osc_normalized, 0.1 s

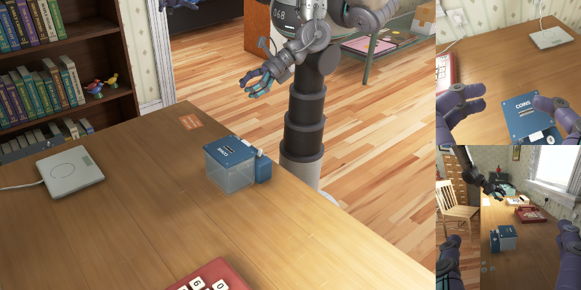R 313 -213 331, 24 97 -7, 96 -23 16, 83, tips 0 -50 96, 8 49 97, -8 49 97. L 393 171 253, 82 -24 -51, -37 -92 -15, 37, tips 0 25 84, 8 -23 85, -8 -23 85. Camera 805 692 590, -45 -68 -58, -82 58 -5

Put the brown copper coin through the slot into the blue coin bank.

[0.000, 0.000, 0.000, 0.000, 0.000, 0.000, -1.00, 0.000, 0.000, 0.000, 0.000, 0.000, 0.000, 0.000, 0.000, 0.000, -0.036, -0.099, -0.089, 0.048, 0.088, -0.033, 0.23, 0.000, 0.007, 0.002, 0.000, -0.013, -0.005, 0.000, -0.013, -0.005]
